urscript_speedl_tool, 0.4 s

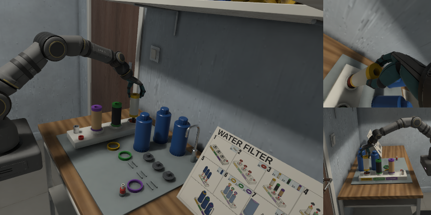R -90 404 1073, 0 100 1, 95 0 32, 42, tips 13 12 104, 21 66 105, 6 67 105. Base. Camera 608, 5 39 92, 99 -12 0

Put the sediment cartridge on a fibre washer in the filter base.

speedl(in_tool([-0.002, 0.004, 0.062, 0.00, 0.00, 0.00]), a=5)
rq_move(169)
set_thumb([0.000, 0.000, 0.000])
set_index([0.000, 0.000, 0.000])
set_middle([0.000, 0.000, 0.000])
set_base([0.000, 0.000, 0.000])
